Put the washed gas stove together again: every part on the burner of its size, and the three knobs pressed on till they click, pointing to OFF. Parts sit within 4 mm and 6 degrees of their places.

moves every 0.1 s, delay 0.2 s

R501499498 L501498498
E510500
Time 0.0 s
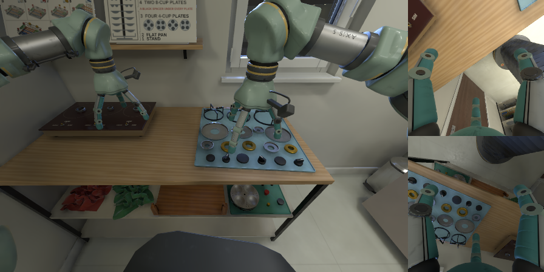C539 R529565331500600500401500514142t500418647i571541647m429541647e590523301 L428571362500600500599500486142t500582647i571459647m429459647e390523304 E508540

E534500
E568501
E602501
E623501
E627501
E612501
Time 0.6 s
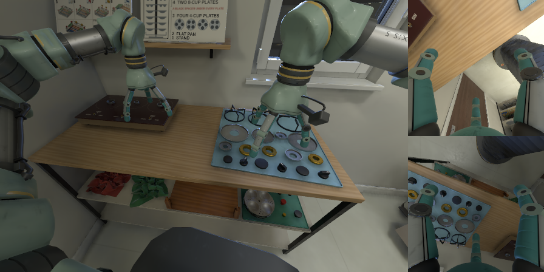C539 R549565322500600500406500533142t500418647i571541647m429541647e603523281 L456571373500600500594500467142t500582647i571459647m429459647e407523324 E519540

E580501
hold
hold
hold
hold
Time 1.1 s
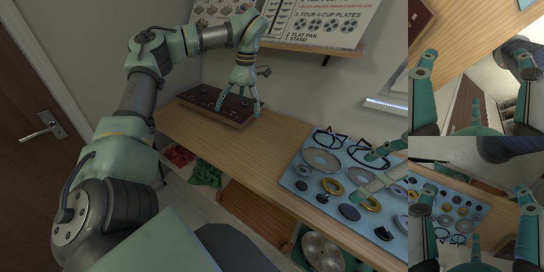C540 R589565285500600500435500576142t500418647i571541647m429541647e616523223 L534571375500600500565500424142t500582647i571459647m429459647e467523357 E549540

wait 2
R500499498
R501499496 L498499498500497500500
R502499492 L496500497500493500500
R504499486 L492501495500486500500
R506499479 L489501492500480500500
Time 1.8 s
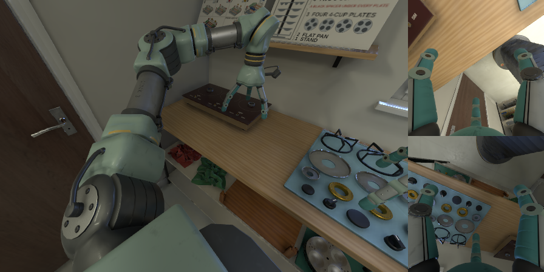C540 R590565283500600500437500577142t500418647i571541647m429541647e616523220 L538571374500600500564500423142t500582647i571459647m429459647e470523357 E550540

R508498471 L485502491501472500500
R510498464 L484502490501465500500
R513499457 L483503490501458500500
R515499451 L483503490500452500500
R517499446 L483503490500448500500
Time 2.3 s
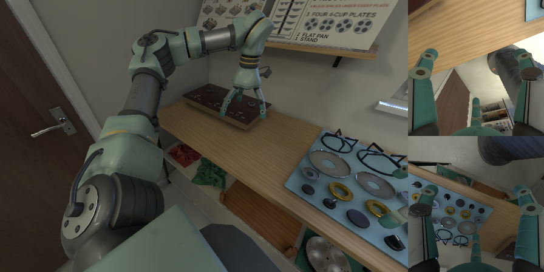C540 R593565274500600500437500577142t500418647i571541647m429541647e618524213 L533572372500600500585500447142t500582647i571459647m429459647e465525358 E550540

R518499442 L483502490500444500500
R519499439 L483502490500441500500
R519499437 L483502490500439500500
R519499437 L484502491500437500500
R519499438 L485502492500437500500
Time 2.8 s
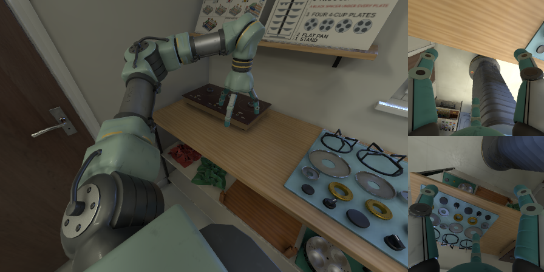C540 R600565255500600500437500577142t500418647i571541647m429541647e622525193 L527574369500600500599500513142t500582647i571459647m429459647e459529359 E550540

R518499440 L487502492500437500500
R517499444 L488502493500439500500
R516499449 L489502493500442500500
R514499454 L490501495500445500500
R512499461 L491501495499449500500
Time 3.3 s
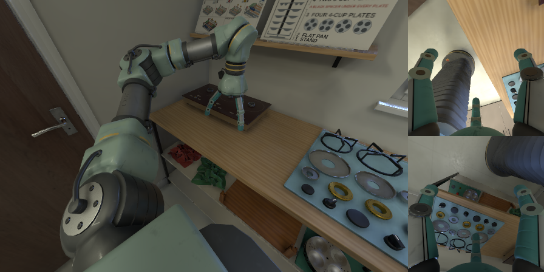C540 R607565233500600500437500577142t500418647i571541647m429541647e621528169 L522575367500600500559500580142t500582647i571459647m429459647e454534360 E550540

R509499467 L492501496500454500500
R507499475 L493500496500460500500
R504499483 L494500497500467500500
R502499490 L495500497500475500500
L496500498500482500500
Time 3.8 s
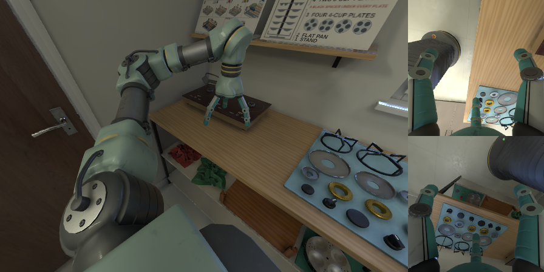C540 R611565219500600500437500577142t500418647i571541647m429541647e617531154 L519576366500600500501500600142t500582647i571459647m429459647e452537361 E550540

hold
hold
R499499499
hold
hold
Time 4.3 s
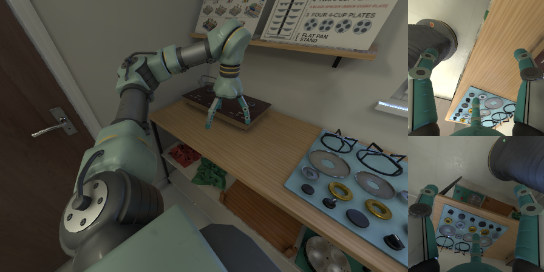C540 R612565218500600500437500577142t500418647i571541647m429541647e616531152 L518576365500600500481500598142t500582647i571459647m429459647e451538361 E550540

hold
hold
R498498499 L498498498
L498497498
R498498498
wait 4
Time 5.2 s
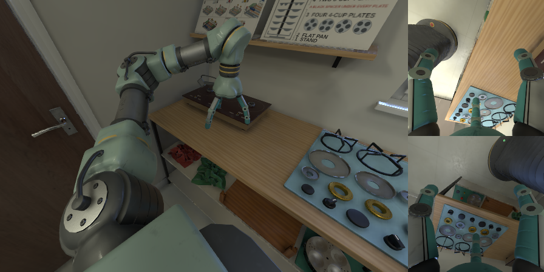C540 R611565217500600500437500577142t500418647i571541647m429541647e616531152 L518576365500600500481500598142t500582647i571459647m429459647e451538361 E550540

B502499498
B507495491
L500499499 B515490481
B523484471
B531478461
R505501499 B538472452
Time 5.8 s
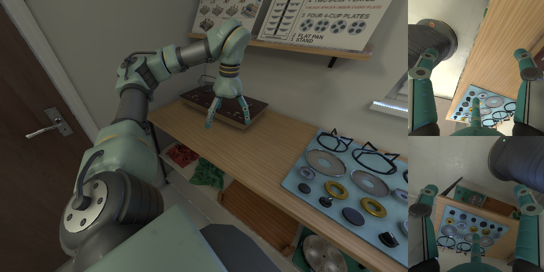C540 R612564217500600500437500577142t500418647i571541647m429541647e618531152 L518576365500600500481500598142t500582647i571459647m429459647e453538361 E551540

B544467444
B548464438
B552461433
B555458428
B557456426
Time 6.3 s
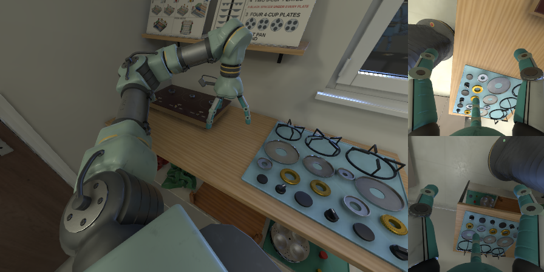C540 R612565217500600500437500577142t500418647i571541647m429541647e617531151 L518576365500600500481500598142t500582647i571459647m429459647e452538360 E550540

B558456425
B557456426
B555457427
B552460431
B549464437
